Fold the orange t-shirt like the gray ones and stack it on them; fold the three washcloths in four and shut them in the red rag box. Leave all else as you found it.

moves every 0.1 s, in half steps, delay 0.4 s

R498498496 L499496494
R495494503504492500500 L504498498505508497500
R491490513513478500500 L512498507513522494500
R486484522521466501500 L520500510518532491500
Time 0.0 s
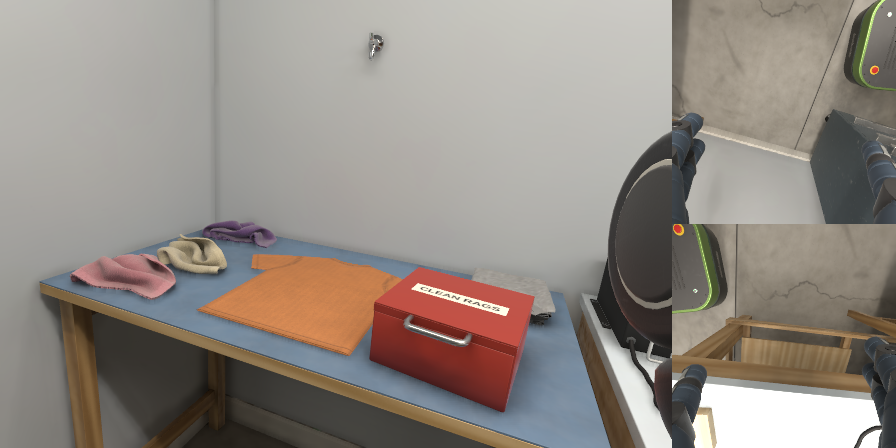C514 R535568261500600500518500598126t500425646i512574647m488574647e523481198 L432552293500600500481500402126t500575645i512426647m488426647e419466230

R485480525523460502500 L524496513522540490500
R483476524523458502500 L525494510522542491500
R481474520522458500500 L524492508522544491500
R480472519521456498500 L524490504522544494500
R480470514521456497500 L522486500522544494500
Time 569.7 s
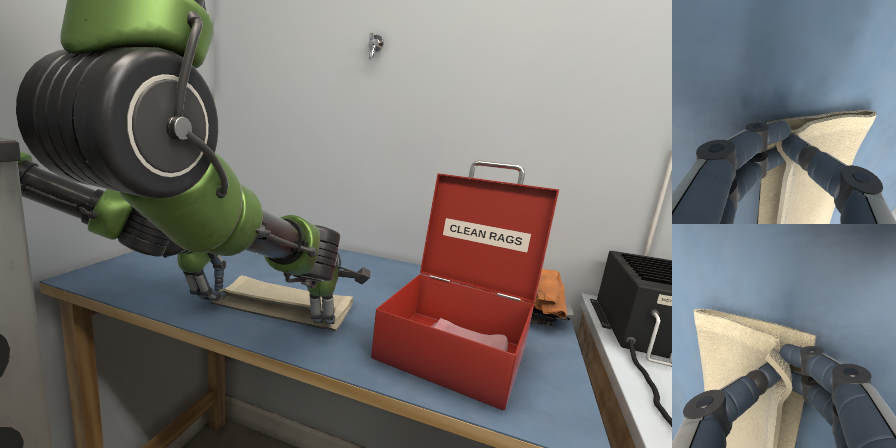C514 R504597429510591541494542409000t500493645i512505648m488504647e464508325 L446597445522590538525457587000t500507645i512496647m488497647e357511392

Rt500524487i500477488m500482490 Lt500476486i500519489
R499496498t500514492i500488492m500492494 L499496498t500487492i500509494m500510494
R499494498t500493499i500509498m500511499 L498494496t500508499i500489499m500489499
R497492495t500478501i500517499m500522500 L497492495t500517500i500480500m500476500
R497490490t500474502i500525500m500523501 L496490491t500526501i500478500m500478500
R496488487i500521500m500520501 L496488487i500480500m500479500
R494486483t500492500i500512500m500510500 L497486484t500511501i500489500m500490500
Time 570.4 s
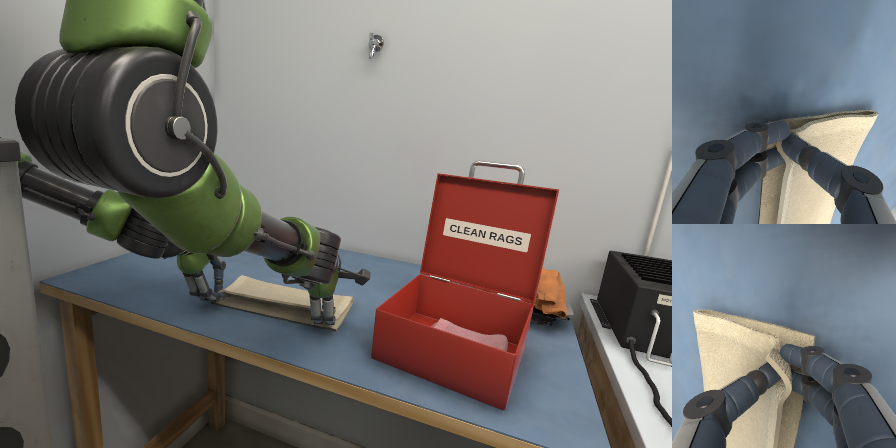C514 R504597429510590541494542409000t500493644i512506647m488505645e464508325 L446597445523590538525457587000t500507644i512495646m488495646e356511392

R493488481i500504500 L495488480
R494488478m500501500 L494488478
R494488478 L492488479t500499500
R493486477 L493488477
R493482477 L493482477
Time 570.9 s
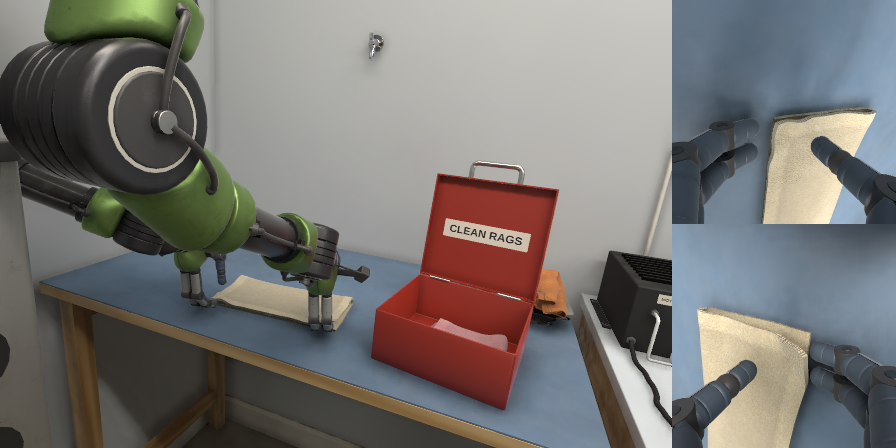C514 R503594426510590541494542409045t500468645i512530647m488530646e462507322 L445594442523590538525457587044t500532645i512471646m488470647e354510392

R493474477 L493474477
R495460480 L493460481
R495446485 L495446485
R497428488 L497428490
R497420493 L498420492
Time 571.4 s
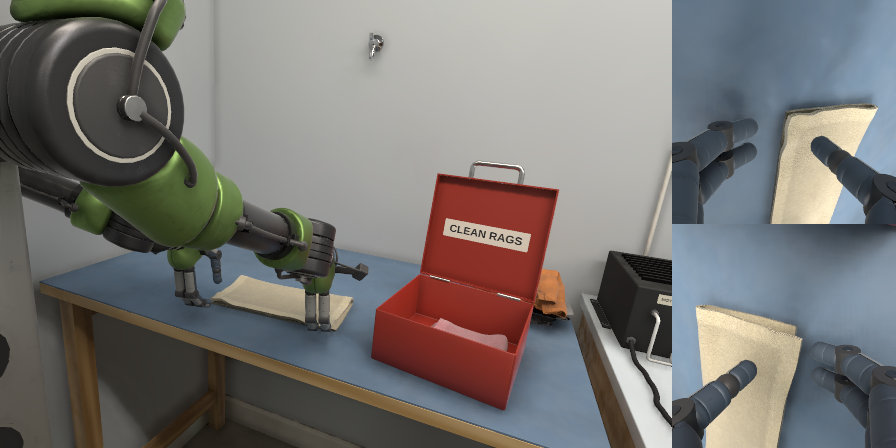C514 R502591422510590541494542409045t500469645i512530647m488530647e459505318 L444591438523590538525457587044t500531646i512470646m488470647e351509394

R498438496 L498438496
R499464498 L499464498
hold
hold
hold
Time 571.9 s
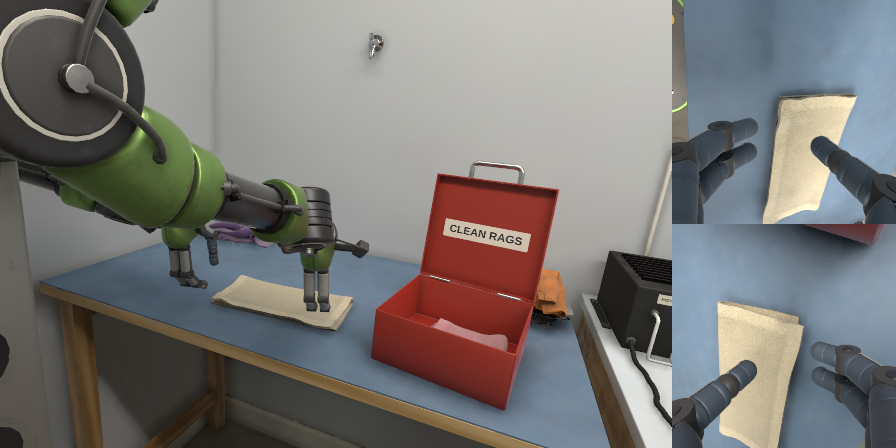C514 R501579420510590541494542409045t500469645i512530647m488530647e455501312 L443578436523590538525457587044t500531646i512470646m488470647e345508395

hold
hold
hold
R500500500 L502500499
R501500502
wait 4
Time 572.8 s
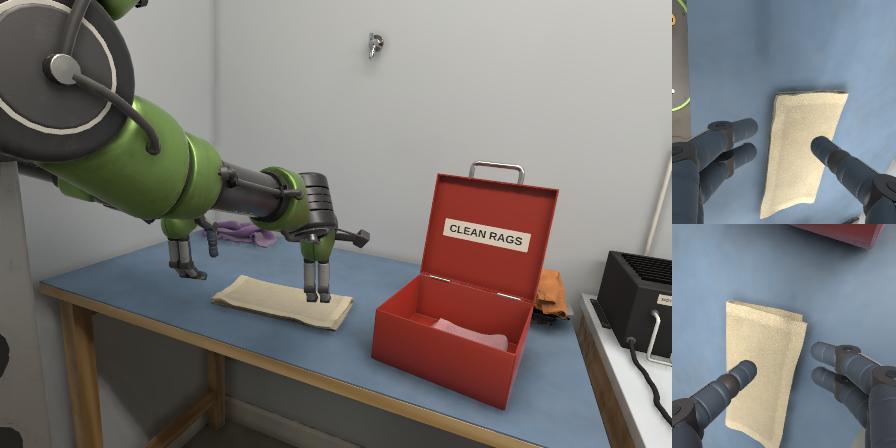C514 R501577420510590541494542409045t500469645i512530647m488530647e454501312 L443577436523590538525457587044t500531646i512470646m488470647e345507395

R497498504499496498500t500496500i500504500m500504500 L501500506497500499500t500508500i500491500m500491500
R494496510497490499500 L501500511496500500500t500510500i500490500m500490500
R492494515495484498500t500497500i500503500 L503500514494502501500
R493492517495482498500 L503500516491502500500
R491494518492480497500 L504500518489502501500
R492494520492480497500 L505500520489502501500
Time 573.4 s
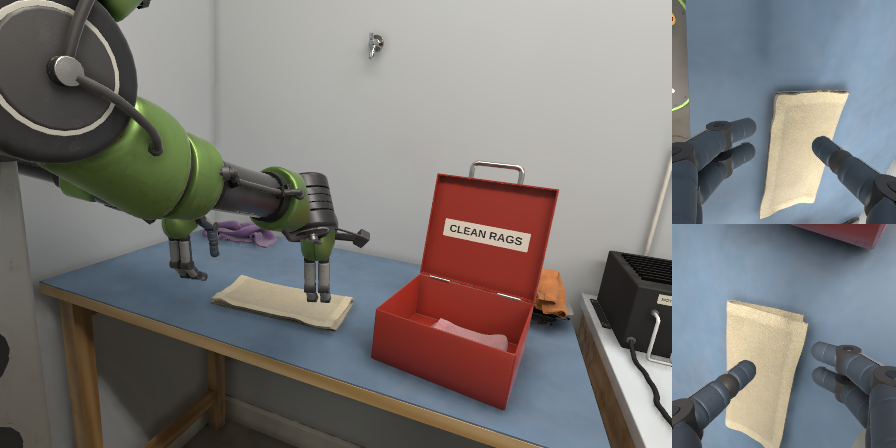C514 R501577421510591541496542409049t500466645i512533647m488532646e455501312 L444577436523590537525458587055t500537646i512465646m488464647e345507394

R490494520492478497500 L505500520489502501500
R488494521492476497500 L504500522488502499500
R487494524492474497500 L504502522487502500500
R487494524491474495500 L504502522487502500500
R487496524491472495500 L507502523487502500500
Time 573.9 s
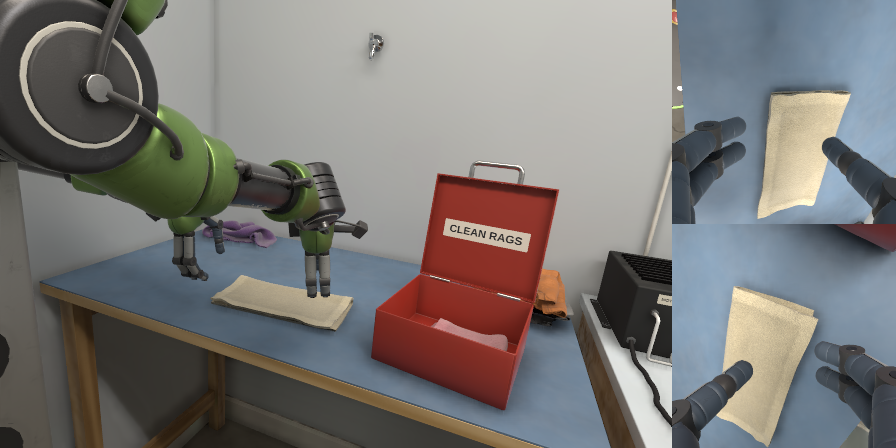C514 R499576424506592538509537408051t500465645i512534647m488534646e457503315 L444577440523592531526464589063t500541645i512461646m488461647e346508390

R486496527491472495500 L507502523487502500500
R486498527489470496500 L507502523487502500500
R484498528489470496500 L507504523485502501500
R484498526489468496500 L507504523485502501500
R482498527489468496500 L508506525485502501500
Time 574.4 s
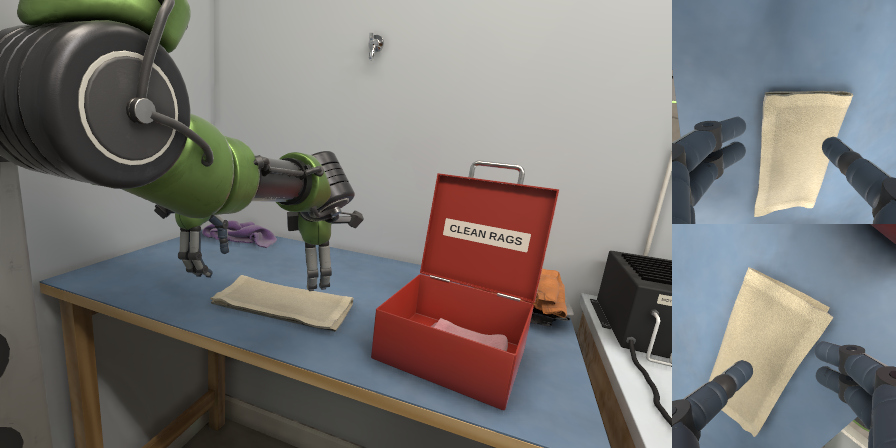C514 R496575429503594533527531409052t500465645i512534647m488534646e461506320 L446578444523595522528472592063t500541645i512461646m488460647e350509386

R481498529489466496500 L507506523485502501500
R481500529489466496500 L509506522484502499500
R479502530489466496500 L509506522486502498500
R475504532488466495500 L508508521487502500500
R474508533488466495500 L510510520489502501500
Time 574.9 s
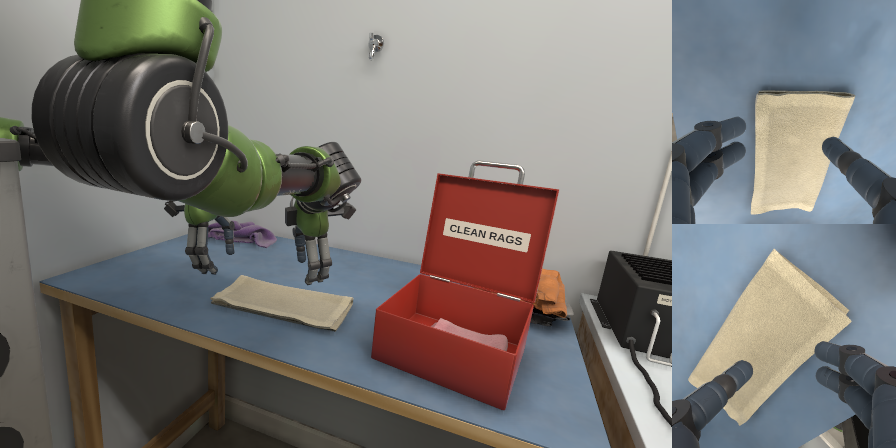C514 R493575435499597526547523415052t500465645i512534647m488534646e467509328 L447579449522597511529483594063t500541645i512461646m488460647e356510385

R474510533488466495500 L510512520489502501500
R474512533489466496500 L510516520489502501500
R475514530489466496500 L510518520491502500500
R475516530489466496500 L511520519491502500500
R476516527488466495500 L511520519491500500500
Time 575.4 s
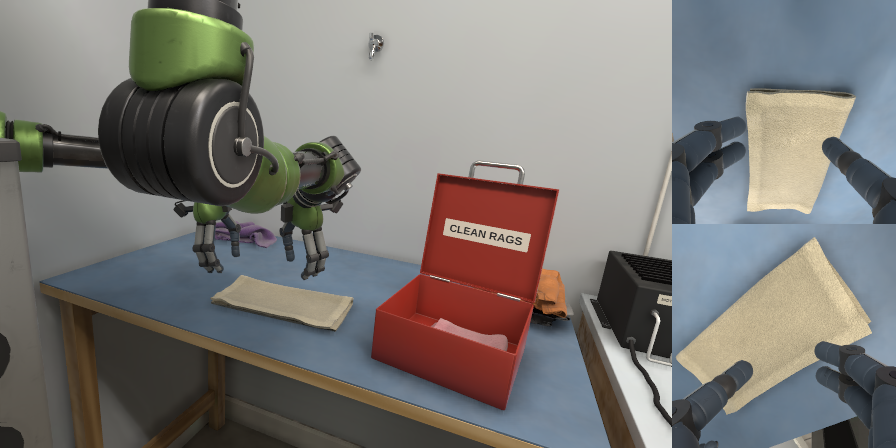C514 R488576441497598518567515427052t500465645i512534647m488534646e472512338 L449581453523597502530491595063t500541645i512461646m488460647e362511386

R476518525488466495500 L510522515491500500500
R480520523488466495500 L510522515491500500500
R485520519489468496500 L507522510491502500500
R488520517489468496500 L507522510491502500500
R490522512492474497500 L506522508491502500500
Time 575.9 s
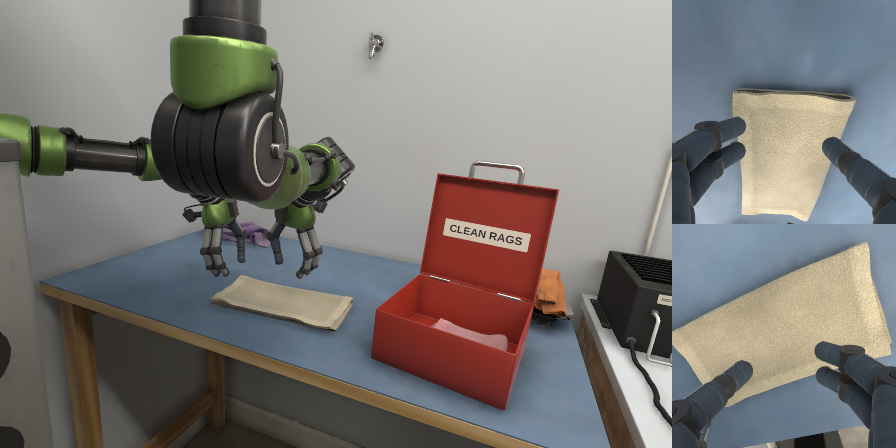C514 R484580447498600509583507444052t500465645i512534647m488534646e477513350 L451585457523597495531498595063t500541645i512461646m488460647e368512390

R491526509493482499500 L504522505491502500500
R492532506495488498500 L504520503
R496536506497490499500 L503520501
R497538504497492499500 L502520499
R498536501497492499500 L503518501
